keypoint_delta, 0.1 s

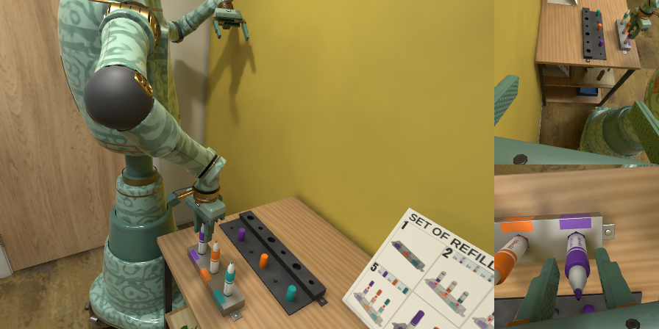R -56 532 587, -1 100 1, -69 -1 73, 36. L -48 72 1250, 33 64 -69, -91 3 -41, 110. Base. Camera 636, 6 46 88, 99 -12 0

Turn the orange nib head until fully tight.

R500486500503501503498501497 L500500500 B500500500
